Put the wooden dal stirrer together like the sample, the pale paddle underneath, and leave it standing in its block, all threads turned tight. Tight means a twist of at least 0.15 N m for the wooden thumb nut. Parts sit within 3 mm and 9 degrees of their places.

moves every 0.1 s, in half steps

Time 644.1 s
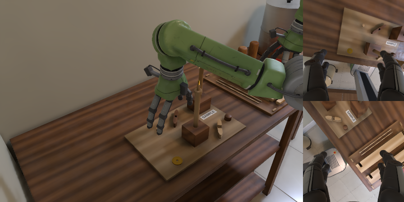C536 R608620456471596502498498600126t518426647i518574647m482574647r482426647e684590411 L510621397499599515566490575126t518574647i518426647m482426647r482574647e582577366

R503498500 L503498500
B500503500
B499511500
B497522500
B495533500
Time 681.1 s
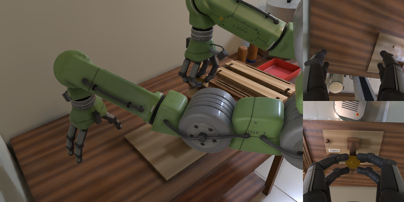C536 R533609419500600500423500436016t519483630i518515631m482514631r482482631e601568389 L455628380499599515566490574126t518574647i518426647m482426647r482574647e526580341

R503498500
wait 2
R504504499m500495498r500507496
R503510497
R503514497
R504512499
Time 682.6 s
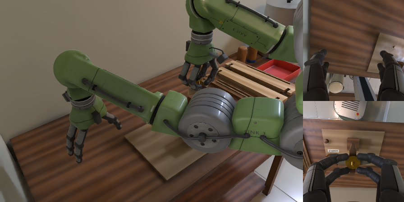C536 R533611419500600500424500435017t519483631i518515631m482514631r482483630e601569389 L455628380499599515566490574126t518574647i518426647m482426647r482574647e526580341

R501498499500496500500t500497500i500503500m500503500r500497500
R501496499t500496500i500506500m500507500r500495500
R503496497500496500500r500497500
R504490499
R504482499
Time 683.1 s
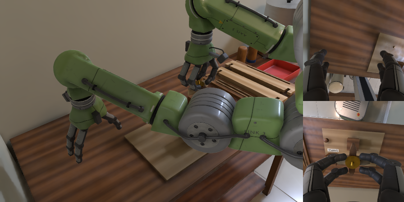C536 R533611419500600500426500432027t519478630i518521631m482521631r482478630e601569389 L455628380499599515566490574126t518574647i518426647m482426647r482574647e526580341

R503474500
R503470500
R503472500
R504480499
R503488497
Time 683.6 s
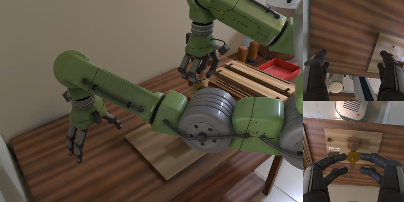C536 R533605419500600500426500432028t519478630i518522631m482522631r482478630e601565390 L455628380499599515566490574126t518574647i518426647m482426647r482574647e526580341

hold
hold
hold
hold
Le496514501
Re504482499 Le493524504
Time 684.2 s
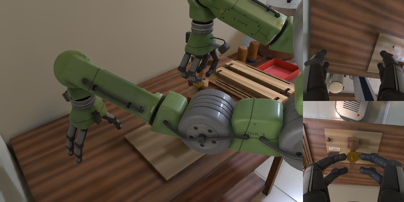C536 R533604419500600500426500432028t519478630i518522631m482522631r482478630e601564390 L455628380499599515566490574126t518574647i518426647m482426647r482574647e525581341

hold
R510494507503500503500t500498500i500502500m500502500r500498500 L503496500496500496500t500495500i500505500m500505500r500495500
R529494525504498504500 L510500502486502485500t500490500i500510500m500510500r500490500
R550494547507492507500i500502500m500502500 L524502505475504474500t500488500i500512500m500512500r500488500
R572504567508480509500e524516508 L552506511464506462500t500490500i500511500m500511500r500489500e456458547
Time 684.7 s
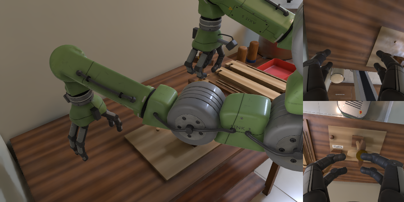C536 R539603425496600503429500429031t519476630i518524631m482524631r482477630e606564390 L458629380513599502566490575109t518563647i518437647m482437647r482563647e521578345

R586522576508468509500e562554513 L580510518459508456500t500493500i500511500m500511500r500489500
R591544573507454510500e562576513 L604514523461510462500t500495500i500511500m500511500r500489500
R589568562504442507500e558584509 L620514524468514472500t500495500i500511500m500511500r500489500
R578584547503432503500 L624516526481516485500t500494500i500511500m500511500r500489500
R566598534503426500500 L622516527492518497500t500493500i500511500m500511500r500489500
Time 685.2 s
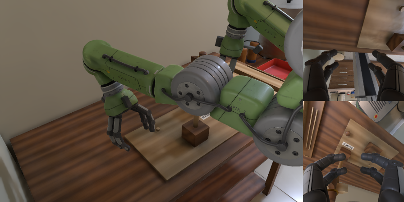C536 R560619442488599503470499404032t519476630i518524631m482524631r482477630e621582392 L486633386534590473572494569083t518553647i518454647m482454647r482546647e524569355

R553608524501422499500 L621516529505520509500t500492500i500511500m500511500r500489500
R542610515502424496500 L615514529518520519500t500491500i500512500m500512500r500488500
R531600506503430494500 L601510528529518525500t500491500i500512500m500512500r500488500
R523590501503436494500 L587508525533516526500t500491500i500512500m500512500r500488500
R516580499504442493500 L574506523536514526500t500490500i500506500m500506500r500494500
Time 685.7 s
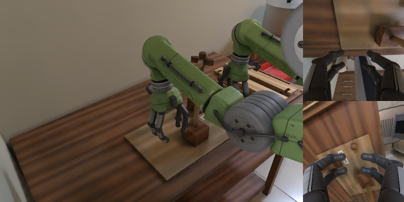C536 R569646445493600497532499405032t519476630i518524631m482524631r482477630e627596393 L512636393511599488583497555052t518539647i518471647m482471647r482529647e549583342

R510570499504448493500 L563504520539512527500t500488500i500506500m500506500r500494500
R506562497506452492500 L553502518539510527500t500488500i500504500m500504500r500496500
R504552496506460494500 L550502518543510528500t500498499i500505499m500505499r500495499
R503538497506470494500 L550502521552510531500t500495498i500510497m500510497r500490497
R503520497504482496500 L552502523559510533500t500498500i500501500m500501500r500499500
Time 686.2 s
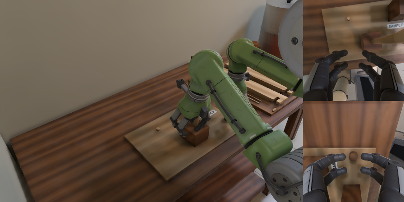C536 R570660445500600499563499423032t519476630i518524631m482524631r482477630e626602392 L525637400486595527589500546031t518527646i518480645m482480645r482520645e564598319

L547498524561508533500t500494499i500504499m500504499r500496499
R499500499501498501500 L540498525563506531500t500500501i500496501m500496501r500504501
R500500500 L533498526564504530500t500499501
L528500529566504531500t500500501
L523498533566502531500
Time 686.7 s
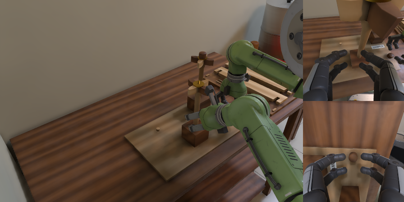C536 R570660445500600500565500424032t519476630i518524631m482524631r482477630e626602392 L533636408465560572590501543032t518525647i518477646m482477646r482523646e568601289

L517500536561502530500
L512500541556502527500
L506500538543502520500
L502500531529500514500
L498500518515500507500
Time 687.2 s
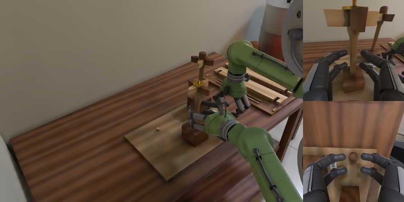C536 R570660445500600500565500424032t519476630i518524631m482524631r482477630e626602392 L535635417459522588591500542032t518524647i518476646m482476646r482524646e561606286

hold
hold
hold
L500498500
hold
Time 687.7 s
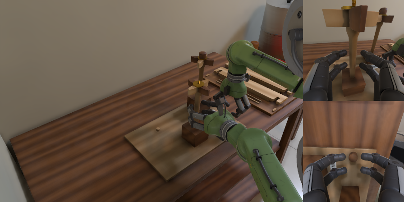C536 R570660444500600500565500424032t519476630i518524631m482524631r482477630e626602392 L534635418459521589591500542032t518524647i518476646m482476646r482524646e562606287

hold
R499498499
hold
hold
R501502499t500502500i500499500m500499500
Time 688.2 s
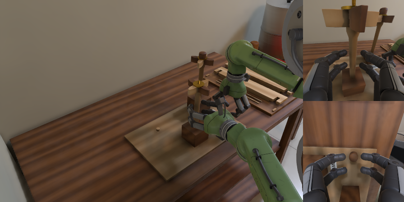C536 R570660445500600500565500424032t519476630i518524631m482524631r482477630e626602392 L534635418459521589591500542032t518524647i518476646m482476646r482524646e562606287

R500514497t500506500i500495500m500495500r500505500
R497528497
R497536497i500495500m500495500
R500534497t500502500i500495500m500495500r500505500
R500526497t500502500i500495500m500495500r500505500
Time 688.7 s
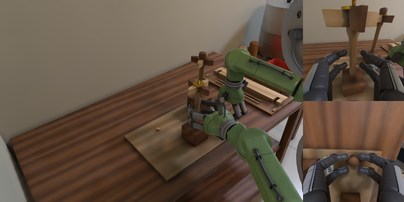C536 R569668444500600500565500424019t519482631i518517631m482517631r482483630e625604392 L534635418459521589591500542032t518524647i518476646m482476646r482524646e562606287

R501518499t500502500i500495500m500495500
R501508499t500503500i500495500m500495500r500505500
Rt500503500i500495500m500495500r500505500
Rt500504500i500495500m500495500
Rt500504500i500495500m500495500r500505500
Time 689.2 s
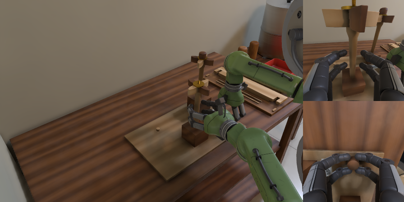C536 R569669444500600500565500424007t519487631i518510631m482510631r482489630e625604392 L534635418459521589591500542032t518524647i518476646m482476646r482524646e562606287

Rt500504500i500495500m500495500r500505500
Rt500504500i500495500m500495500r500505500
R501498499t500502500m500500499r500505500
R501486499t500500499i500498498m500498498r500501498
R501472499r500501498
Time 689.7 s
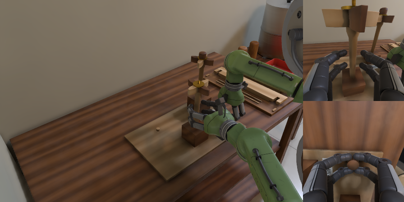C536 R569668444500600500565500424002t519489631i518507631m482508631r482492631e625604392 L534635418459521589591500542032t518524647i518476646m482476646r482524646e562606287

R503452500499504501500
R504432502497506503500
R504408499496504504500
R503390497494500506500
R496380493494494506500
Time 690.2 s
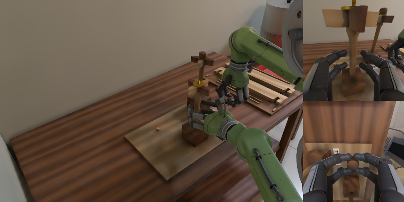C536 R569646444496600497563500422002t519489630i518507631m482507630r482492630e626599392 L534635418459521589591500542032t518524647i518476646m482476646r482524646e562606287

R486380488494486506500
R475382480494476506500
R467386474493468504500e477416511 Le501500499
R456392465493460504500e473398506 Le500502500
R445398456494450503500e466392502 Le500504500
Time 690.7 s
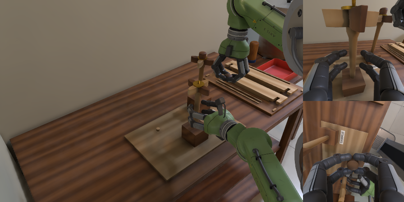C536 R560617437493599491582500442002t519489630i518507631m482507630r482492630e621581395 L534635418459521589591500542032t518524647i518476646m482476646r482524646e562607287

R436414445496440501500e458410499
R430428437500434500500e449428496 Le499496501
R421448429503426500500m500499500e444442484 Le500500500
R420468421508422500500e443462477
R430486426511426500500
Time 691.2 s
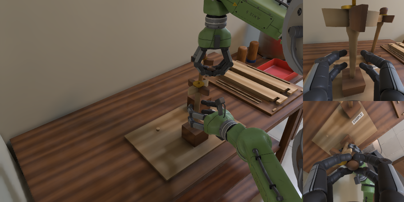C536 R541603420500600492600500502002t519489630i518507631m482507631r482492630e608563392 L534635418459521588591500542032t518524647i518476646m482476646r482524646e562607287

R448500436514436503500 L503498497
R471508461513454505500
R491506481508472503500
R500502494504488502500
hold
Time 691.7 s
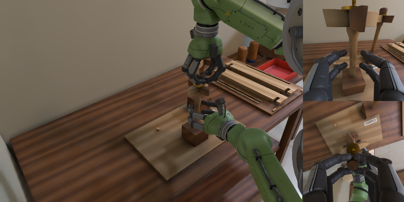C536 R535604413500600500595500532002t519489630i518507631m482507631r482492630e603566387 L534635418459521589591500542032t518524647i518476646m482476646r482524646e562607287

R503500500
hold
hold
hold
hold
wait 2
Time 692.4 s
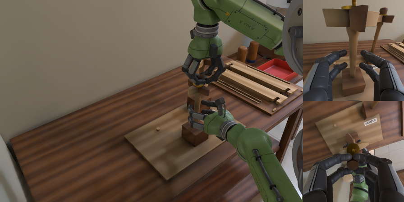C536 R535604413500600500595500532002t519489630i518507631m482507631r482492630e603566387 L534635418459521589591500542032t518524647i518476646m482476646r482524646e562607287

R501498504
R500498511
R498500518
R498502521
R498502521
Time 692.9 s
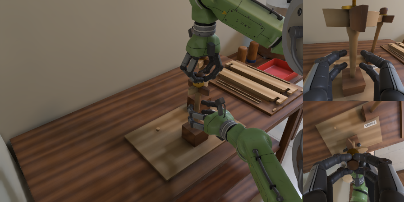C536 R534605418500600500595500532002t519489630i518507631m482507631r482492630e601566389 L534635418459521589591500542032t518524647i518476646m482476646r482524646e562607287

R501504516
R501502507
R503504500
R501504499
R503506497i500499500
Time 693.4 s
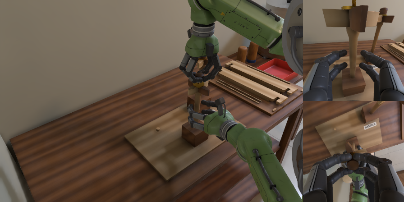C536 R534606419500600500595500531002t519489630i518507631m482507631r482492630e601567390 L534635418459521589591500542032t518524647i518476646m482476646r482524646e562607287

R501506499
R503508500
R503506500
R504502499
hold
hold
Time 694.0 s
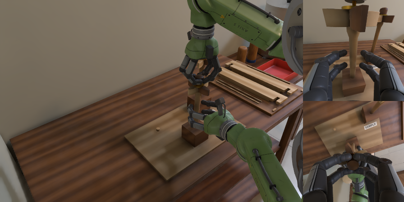C536 R534608419500600500595500532002t519489630i518507631m482507631r482492630e601569390 L534635418459521589591500542032t518524647i518476646m482476646r482524646e562607287

hold
hold
R501500499 L500500500t500494499i500504500m500504500r500496500
R501502499 L499502499
R504504499 Lt500495500i500504500m500504500r500496500
R504504499501504501500 L501500499t500496500i500504500m500504500r500496500
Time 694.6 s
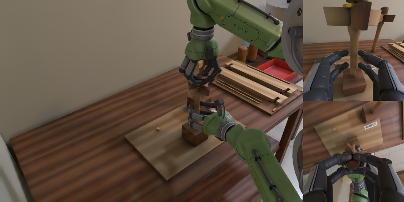C536 R534609419500600500595500531002t519489630i518507631m482507631r482492630e601569390 L534636418459521589591500542022t518519646i518480646m482480646r482520646e562607287

R504502499500506500500 Lt500496500i500504500m500504500r500496500
R501500499500506500500 Lt500495500i500504500m500504500r500496500
R503500500500506500500 Lt500496500i500504500m500504500r500496500
R503500500500512500500 Lt500501500i500504500m500504500r500496500
R504500499500538500500 Li500504500m500504500r500499500
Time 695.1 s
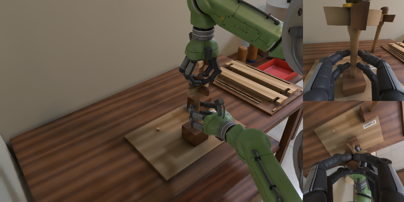C536 R534609419500600500598500522002t519489630i518507631m482507631r482492630e601569390 L534636418459521589591500542015t518516647i518485647m482485647r482515647e562607287

R503500497500568500500 Lt500496499i500502499m500503499r500497499
R503500497499592501500 Lt500492498i500507497m500507497r500492497
R503500497500604500500 Lt500489497i500512495m500512495r500487495
R503500497500608500500 Lt500490496i500513494m500513494r500487495
R501500499500608500500
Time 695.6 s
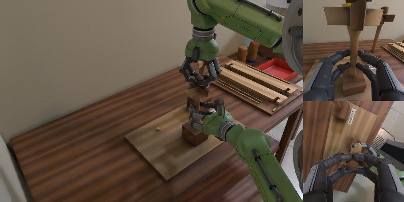C536 R534609419500600500581500441002t519489630i518507631m482507631r482492630e602564389 L534636418459521589591500542012t518514647i518486646m482486646r482514646e562607287

R501500499500610500500
R501500499500612500500e501492499 Li500512495m500512495
R501500499500610500500
R503500500500610500500e500502500
R503500500500610500500e500504500
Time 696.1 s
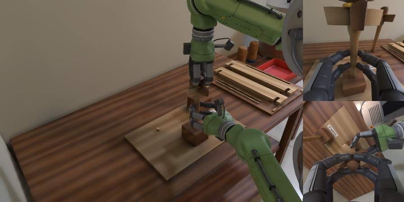C536 R533609419500600500494500400002t519489630i518507631m482507631r482492630e603561389 L534636418459521589591500542012t518514647i518486646m482486646r482514646e562607287

R503500500500610500500
R501500499500610500500e499498501
R501500499500610500500e499506501 Le499498501
R501500499499610501500e499504501
R501500501499610501500e500500503
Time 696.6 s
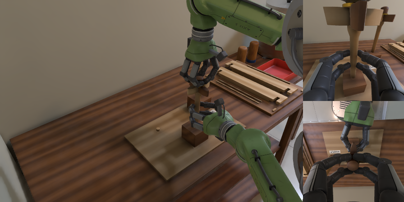C536 R533609419500600500419500441002t519489630i518507631m482507631r482492630e603561389 L534636418459521589591500542012t518514646i518486646m482486646r482514646e562607287

R504500502500610500500e499504501
R504500502500610500500
R503500500500610500500e501498501
R503500500500610500500e499500501
R503500500500610500500e499502501
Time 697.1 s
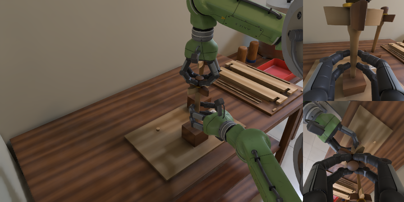C536 R533609419500600500410500544002t519489630i518507630m482507631r482492630e603561389 L534636418459521589591500542012t518514646i518486646m482486646r482514646e562608287

R503500500500612500500e501504501
R503500500500612500500e500502500
R503500500500610500500e503502500
R504500499500608500500e503504500
R504500499500610500500e503502500
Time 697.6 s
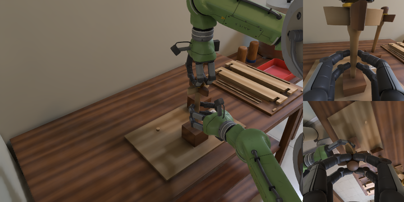C536 R533609419500600500487500599001t519489630i518506630m482507631r482492630e603561389 L534636418459521589591500542012t518514646i518486646m482486646r482514646e562608287

R504500499500610500500e503500500
R504500499500610500500e503496500
R504500499500612500500e503498500
R504500499500604500500
R503500500500566500500
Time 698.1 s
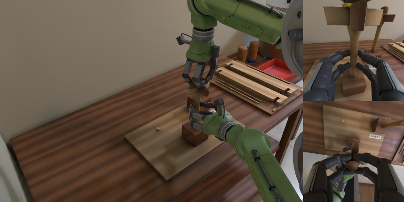C536 R534609419500600500572500569001t519489630i518506630m482507631r482492630e603560389 L534636418459521589591500542012t518514646i518486646m482486646r482514646e562607287

R503500500500526500500
hold
hold
R501498499500488500500t500501500i500499500m500498499r500501500
R501496499500472500500t500499500i500503500m500502499r500498500
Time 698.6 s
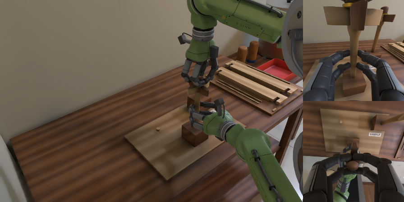C536 R533609419500600500572500569002t519489630i518507631m482507631r482492630e603559389 L534636418459521589591500542012t518514646i518486646m482486646r482514646e562607287

R501496499501438501500t500494501i500509500m500508500r500492501e497518500 Le500498500
R503498500501406501500t500491500i500512500m500512500r500489500
R501500499500388500500t500493500i500511500m500511500r500490500
R501500499500386500500
R501498499500386500500i500503500m500503500r500497500e493526504 Le501500501
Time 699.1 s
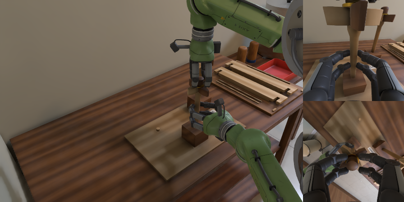C536 R533609419500600500494500600023t519480631i518520630m482520630r482480630e602564389 L534636418459521589591500542012t518514646i518486646m482486646r482514646e562607287

R501498499500386500500 Lt500490496m500511496
R501498499500386500500e496510501
R503498497500386500500
R503498497500386500500e500500500
R503498497500384500500e500498500
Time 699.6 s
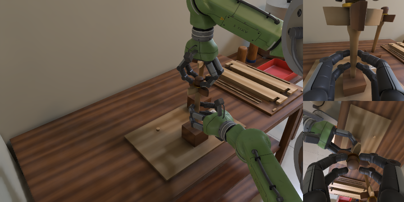C536 R533609419500600500411500546024t519480631i518520631m482520630r482480630e601567390 L534636418459521589591500542012t518514646i518486646m482486646r482514646e562607287

R501498499500386500500e500498500
R501500499500386500500e500500500
R501498499500386500500e500500500
R503498497500386500500e501500499
R504498499500386500500e501500499
